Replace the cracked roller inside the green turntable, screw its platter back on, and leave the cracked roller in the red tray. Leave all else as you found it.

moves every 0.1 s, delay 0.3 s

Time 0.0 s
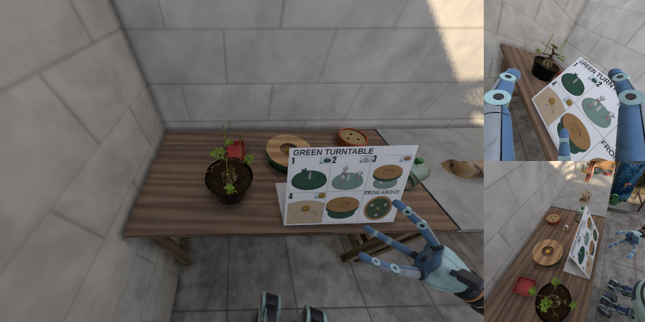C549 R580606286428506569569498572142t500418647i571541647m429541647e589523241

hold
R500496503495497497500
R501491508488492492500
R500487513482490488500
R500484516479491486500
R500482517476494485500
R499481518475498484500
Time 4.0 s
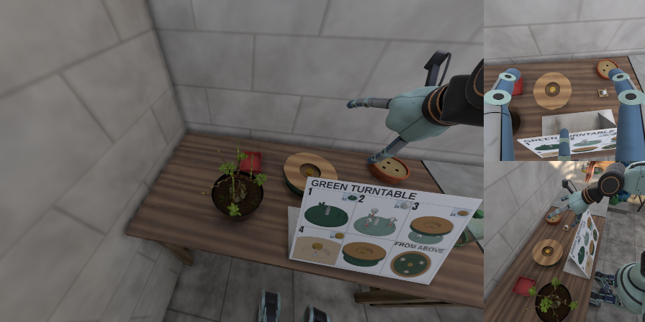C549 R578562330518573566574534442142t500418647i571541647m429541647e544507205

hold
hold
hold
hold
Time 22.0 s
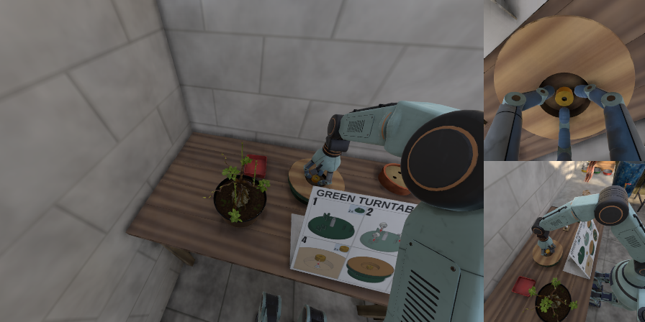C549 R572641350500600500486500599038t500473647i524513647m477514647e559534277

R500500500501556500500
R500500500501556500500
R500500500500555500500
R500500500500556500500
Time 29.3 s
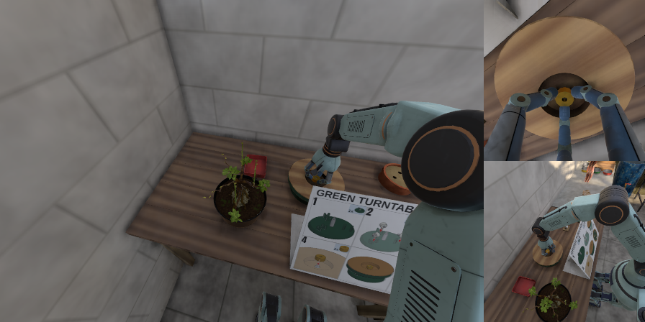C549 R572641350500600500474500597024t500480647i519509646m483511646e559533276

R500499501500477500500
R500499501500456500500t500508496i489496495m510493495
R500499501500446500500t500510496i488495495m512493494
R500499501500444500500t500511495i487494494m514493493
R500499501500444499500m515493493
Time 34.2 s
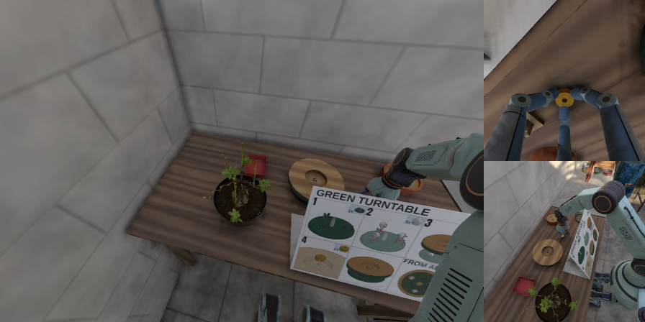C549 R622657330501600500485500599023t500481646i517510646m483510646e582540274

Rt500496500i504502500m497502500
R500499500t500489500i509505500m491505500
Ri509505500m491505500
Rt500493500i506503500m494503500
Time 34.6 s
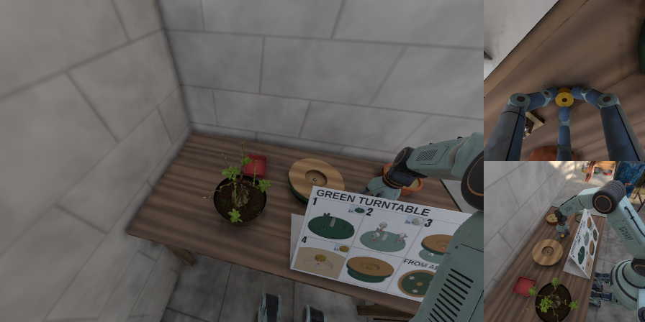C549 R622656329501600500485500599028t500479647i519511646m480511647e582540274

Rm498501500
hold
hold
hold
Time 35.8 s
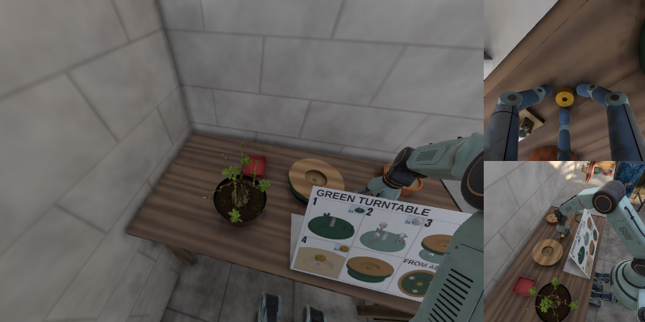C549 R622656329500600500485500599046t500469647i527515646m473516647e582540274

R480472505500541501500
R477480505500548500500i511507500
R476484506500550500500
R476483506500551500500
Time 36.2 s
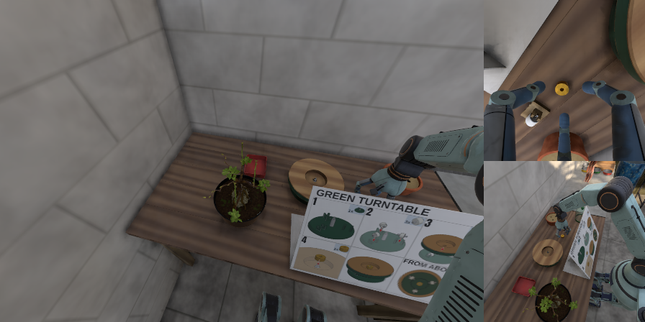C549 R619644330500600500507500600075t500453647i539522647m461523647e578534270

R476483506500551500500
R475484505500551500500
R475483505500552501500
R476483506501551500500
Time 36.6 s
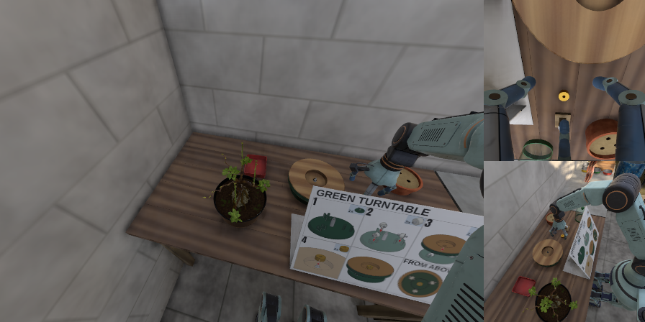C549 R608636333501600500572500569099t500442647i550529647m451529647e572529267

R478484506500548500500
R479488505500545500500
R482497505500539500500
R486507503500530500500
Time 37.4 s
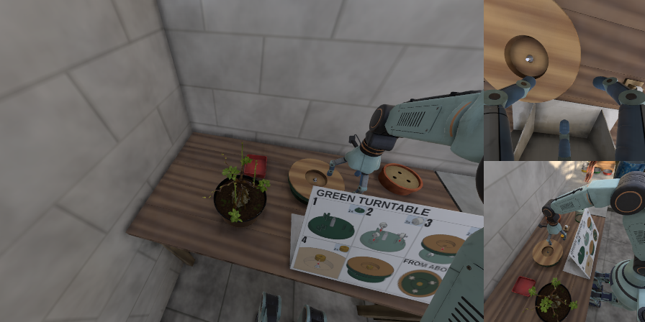C549 R590627337501600499583499445099t500442647i550529647m450529647e563525265

hold
R500500500
R500501500
R500508500
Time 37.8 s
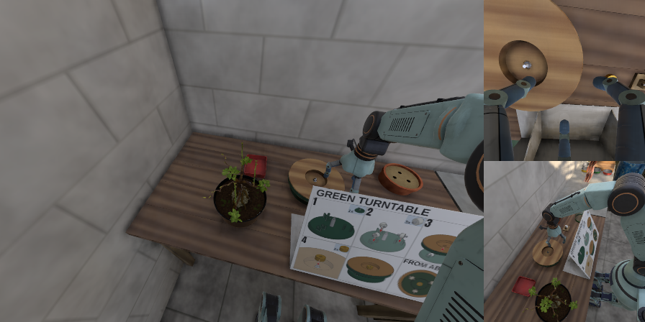C549 R589631337501600499579499439099t500442647i550529647m451529647e563526266

R499516501
R499519501
R500517501
R500515500
R500513500
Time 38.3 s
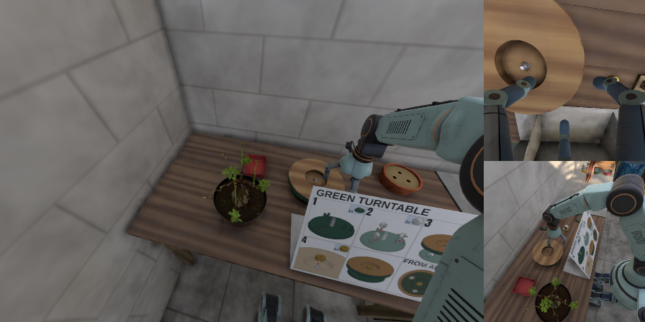C549 R589635337500600498579499439099t500442647i550529647m450529647e564528269

R500508500
hold
hold
Rt500507500i496498500m504498500
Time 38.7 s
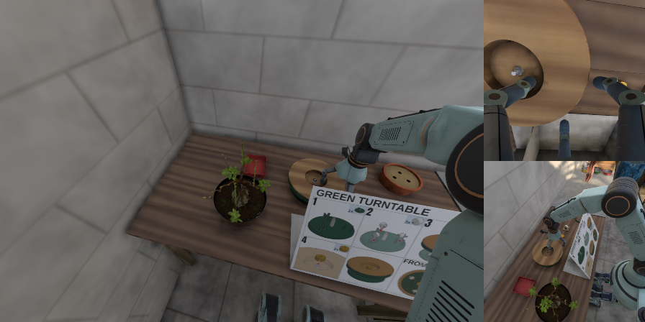C549 R589642338500600498579499439099t500442647i550529647m450529647e565530271

hold
Ri496497500m504498500
Rt500501500i496497500m504497500
Ri496497500m504497500
Rt500502500i496498500m504497500
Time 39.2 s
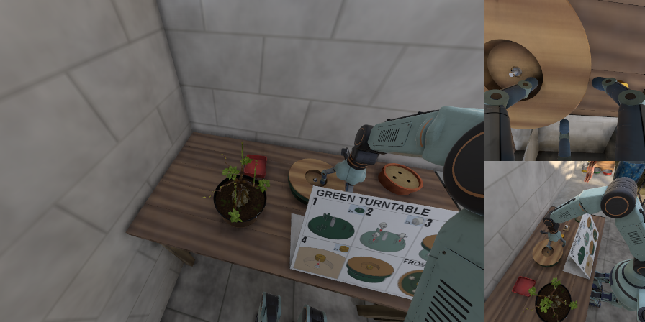C549 R589642338501600499579499439092t500447647i547528647m453528647e565530271

Rt500504500i496498500m504498500
Rt500504500i496498500m504498500
Rt500505500i496497500m504498500
Rt500499500i500499500m500500499
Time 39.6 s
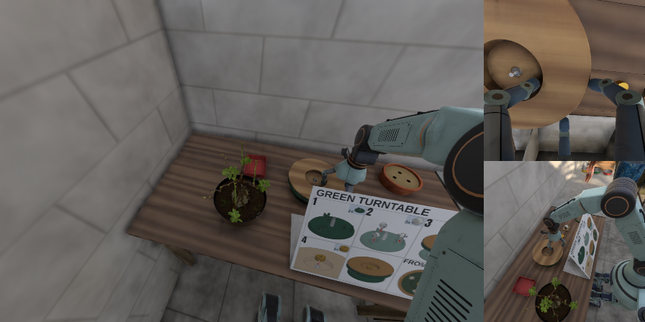C549 R589642338501600499579499439084t500448647i543525647m457525647e565530271

Rt500512498i485491497m515491497
Rt500525494i470482490m530482490
Rt500535489i461477482m539476482
R499500500t500536489i468476484m533476484
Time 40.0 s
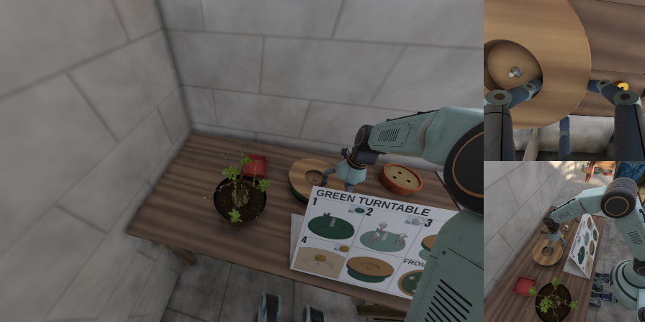C549 R589642338501600499579499439079t500451647i541524647m459524647e565530271

R499500500i476474487m525474487
Rt500534490i481472488m520472488
Rm520471488
Ri482472489m519471488
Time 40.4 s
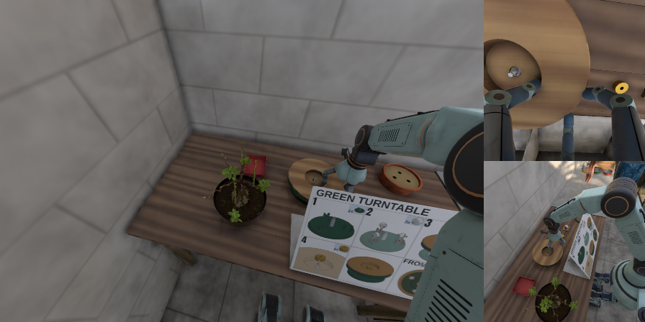C549 R589642337500600499579499439064t500452646i526525644m473525644e565530271

R500498499501500501500
R502495498502500502500i483472489m518471488
R502490499i485472490m517471489
R501484500501499501500
R500479500i486474490m515473489
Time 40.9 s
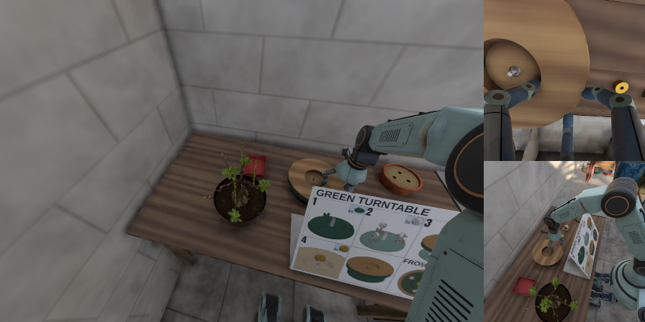C549 R589642337499600500579500439064t500450646i526523644m473523645e565529270

R502474500501501502500i487474490
R510473503501506502500i488474491m514473490
R519476505501512501500m513473490
R525488507501516501500i489474491m511472490
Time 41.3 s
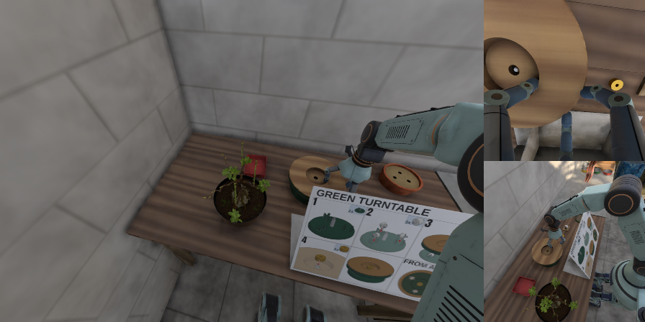C549 R590635337499600500579501439064t500448647i527520644m473521645e564526267

R528500508501518501500
R530506508501519501500i491474491m510472491
R531507508501519500500
R530508508501519500500t500540489i492474492m509473491
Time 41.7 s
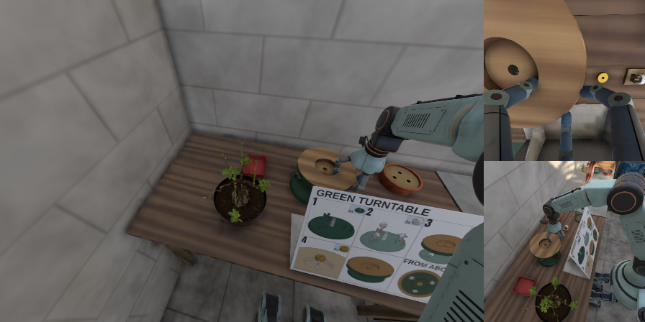C549 R598628339499600500567501425064t500446646i527519644m472519644e568528268

R530508508502519500500
R530508508502518500500
R528509507502517501500
R523513506502515501500
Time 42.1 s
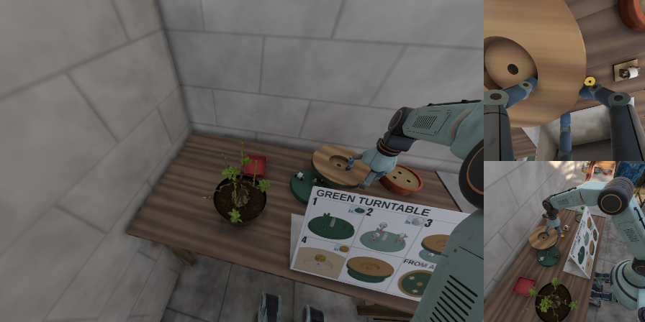C549 R610631342499600500546500411064t500446646i527518644m472518644e573533272

R517516505502511500500
R510519503502506500500
R505521502502503500500
R502523500i493474493m509474492
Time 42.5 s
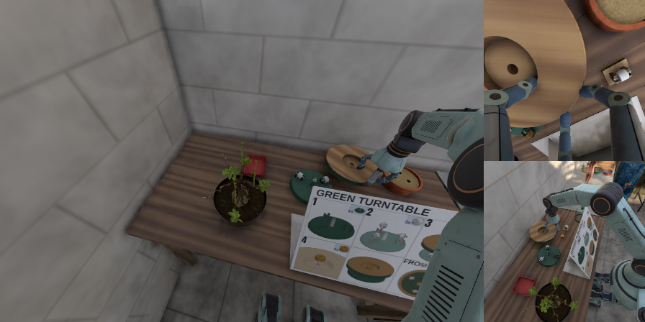C549 R622638346499600500519500402064t500445646i527518644m472518644e581543277

R501522500
R500518500502500500500
R499513500
R499510500
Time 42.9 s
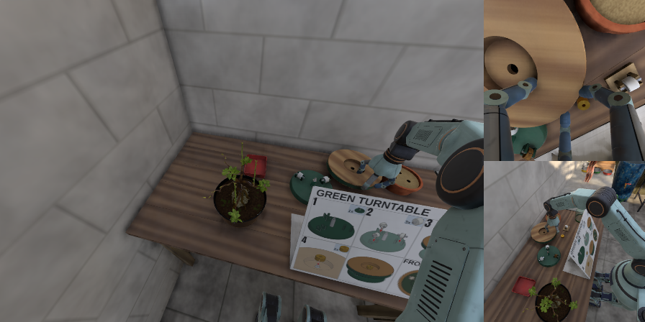C549 R625648346499600500515500401064t500445646i527518644m472518644e583548280

R500509500
hold
R500502500
hold
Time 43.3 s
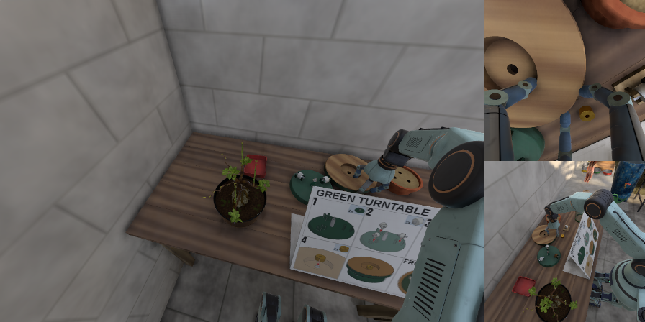C549 R625654346500600500515500401064t500445646i527517645m472518644e584550281

hold
R500504500t500522497i496487497m505487497
Rt500501500i499500500m501500500
Rt500498500i502501500m498501500
Rt500496500i504502500m496502500
R500502500t500491500i516507501m484507501
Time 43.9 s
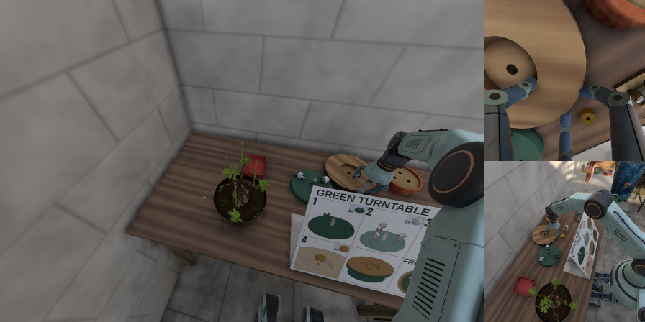C549 R625654347500600502515502401065t500444646i527518645m472518644e584550282

Rt500486500i527512501m474512501
Rt500493500i521510501m479510501
Rt500501500i511505500m489505500
Rt500508500i502501500m498501500
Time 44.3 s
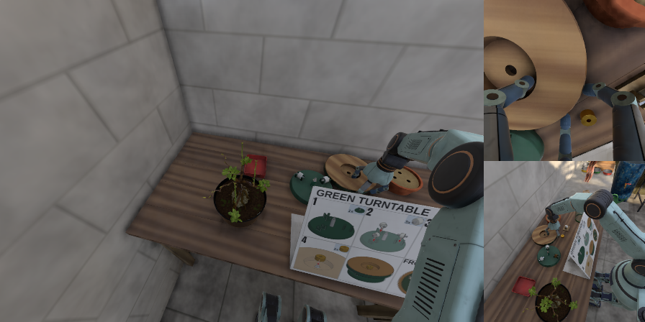C549 R625655347499600502515502401091t500435646i541525646m458525646e584550281

Rt500507500
hold
hold
hold
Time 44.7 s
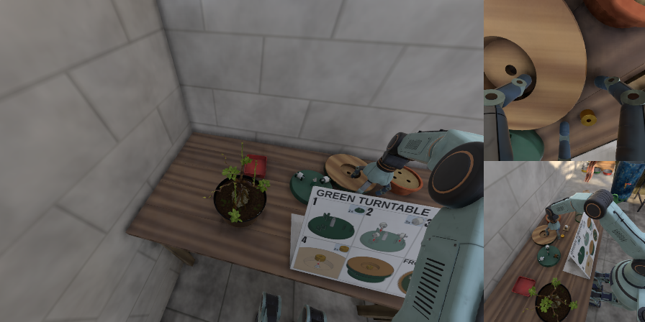C549 R625655347499600502515502401105t500438646i552530646m448530646e584550281

R500489500
R499477500t500504500i495497500m505497500
R494467499501498499500
R486463499502495498500i495497500m505497500
R475465498505490497500t500503500
R467471498507487496500
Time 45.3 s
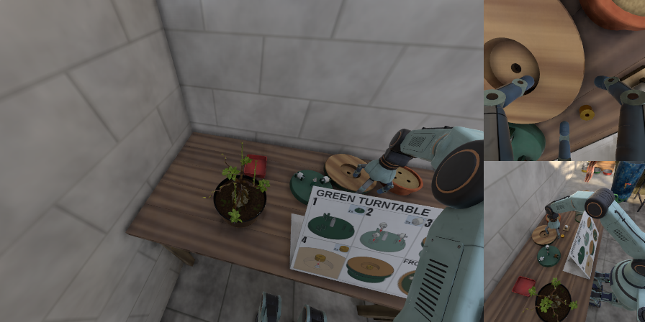C549 R624650347500600502515502401102t500440646i551530646m449530646e583548280

R464477497507486495500t500503500
R464479497508486495500t500501500i496497500m504497500
R464480497508486495500t500509500i485491499m515491499
R465480498508486495500t500504500i495497500m506497500
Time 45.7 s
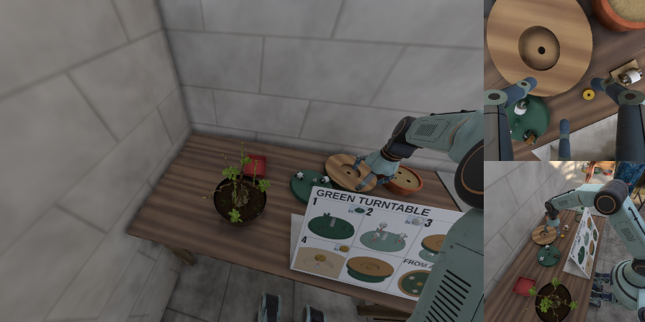C549 R615636346504599509528508404093t500445646i546527646m453527646e575535272

R466481498509486495500t500500501i504503500m496502500
R467482497509486495500
R468482497509486495500t500497500i506504500
R468482498509487495500
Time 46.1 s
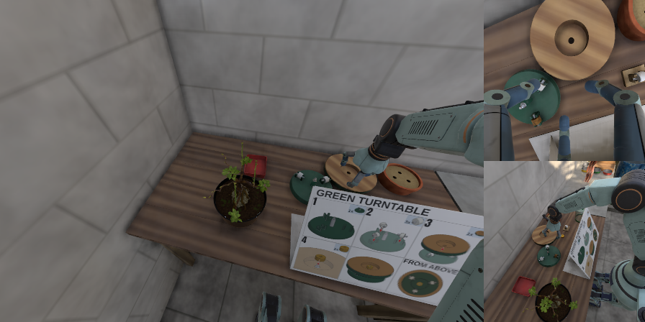C549 R600627345508597523548516414074t500451646i537521646m462522646e564523262

R470483498509488495500
R473485497508489496500
R479489498506491497500
R485492499505493498500
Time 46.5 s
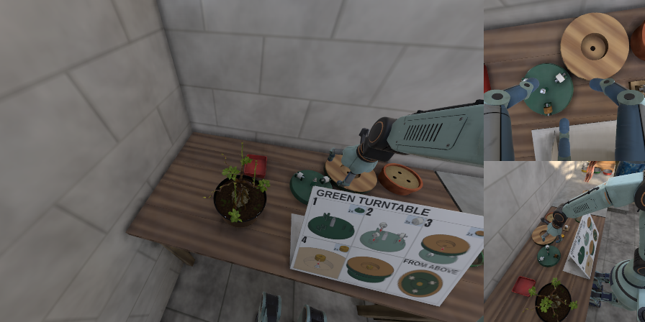C549 R586619345510592538566522429089t500447647i545526646m454526646e557515250

R492496500
hold
R500500501500500500500
hold
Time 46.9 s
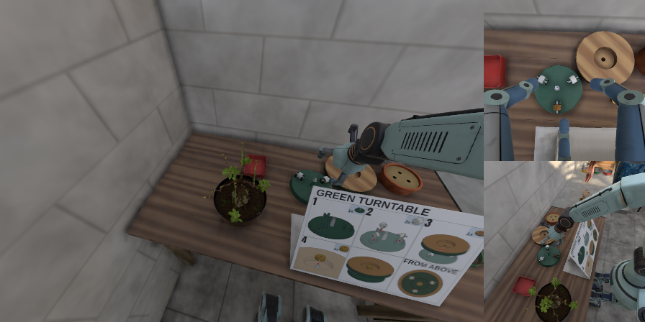C549 R576614344509587549577525441089t500447647i545526646m454526646e554512242

hold
R500504498496492497500t500506500i495497500m506497500
R499509496492483494500t500512500i489494500m511494500
R498514495490475493500t500512500i490494500
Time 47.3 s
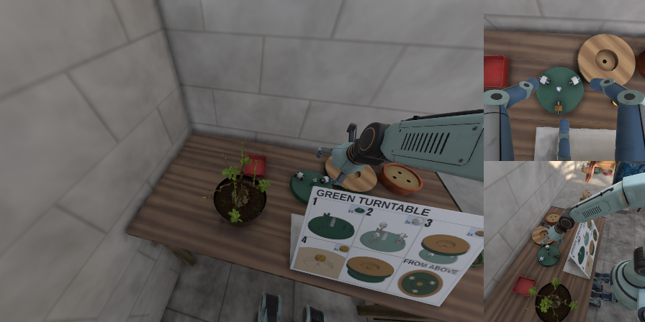C549 R575613344509587549577525442089t500447647i545526646m454526646e553512242

R497517494488469493500t500504500i494496500m506497500
R497519493488465495500t500514497i482489496m518489496
R497519494489463497500t500505499i494497499m505497499
R497519494491462499500t500516496i482490494m518490495
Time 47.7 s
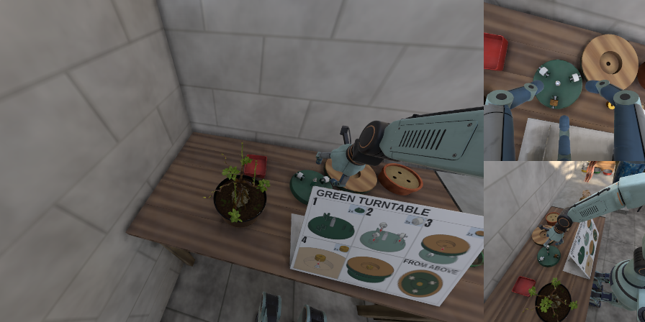C549 R575617342505590542590514459070t500457647i537522646m462522646e554513245

R497519493493462501500t500495501i507504502m493504502
R498519493495462503500
R498519493496464504500
R498517494498468505500t500496501
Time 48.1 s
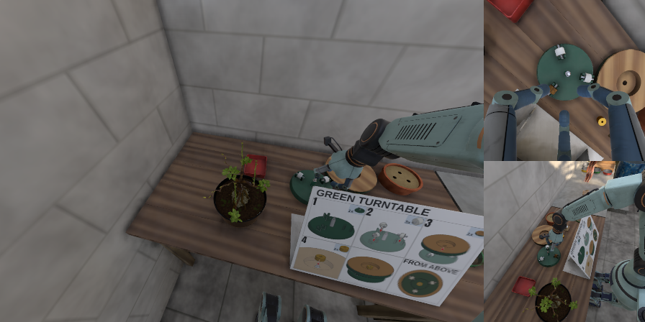C549 R573626339489596524598507517040t500470644i523513643m476514643e559518255

R498514495500473506500
R499510496501480506500i501501500
R499507497501485505500
R499504499501492503500
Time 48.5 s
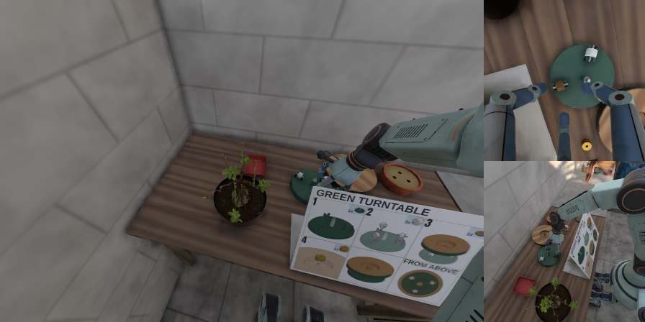C549 R571634336474596511577514563061t500461646i533519647m466519646e563524263

R500502500
R500501500500500500500
R500500500
R500501500
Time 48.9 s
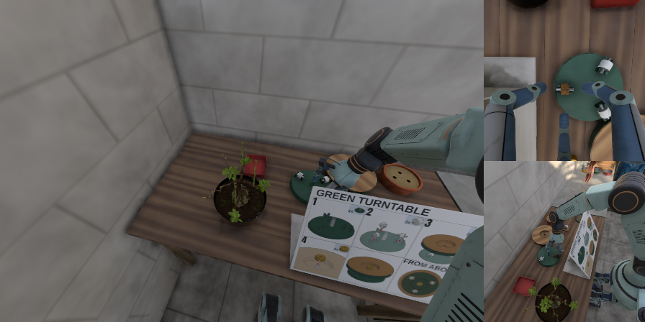C549 R571636335466594507563517575062t500460646i534520647m466519646e565526265

R498507500
R495514501
R494516502500499500500
R494516502
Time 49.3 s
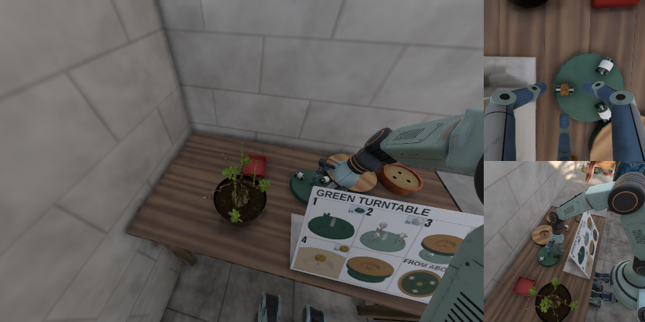C549 R571637335466594507563517576062t500460646i534520647m466519646e565526266

R494516502
R494515501
R495513501
R496511501
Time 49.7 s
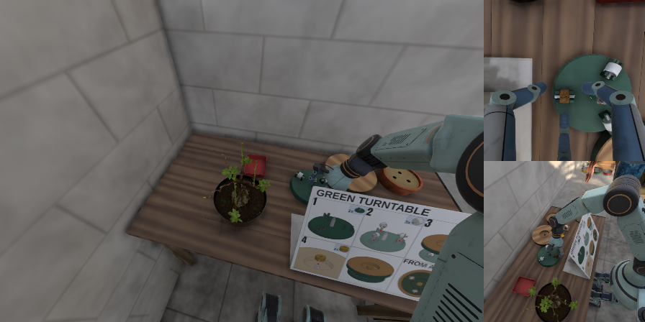C549 R568645335466594506563517576062t500460646i534520647m466519646e566529270

R498506500
R499502500
hold
Rt500505500i496497500m504498500
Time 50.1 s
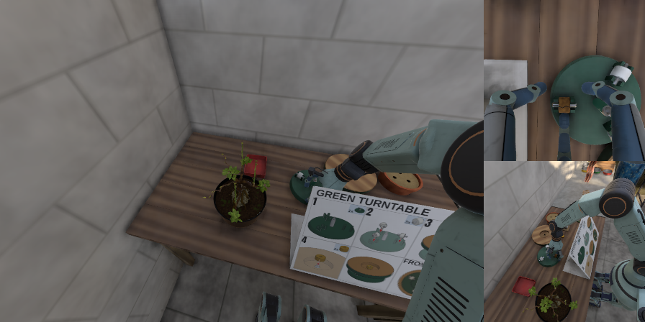C549 R566649336466594507563517576062t500460646i534520647m466519646e566531272

hold
Rt500505500i496497500
Rt500505500i496498500m504498500
Rt500504500i496498500m504498500
Rt500505500i496498500
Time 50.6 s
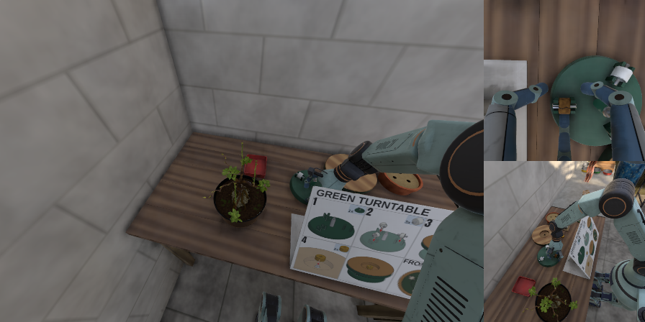C549 R566649336466594507563517576056t500464646i531518647m469518646e566531272

Rt500504500i496498500m499500500
Rt500504500i496498500
Rt500504500i496498500
Rt500504500i496498500
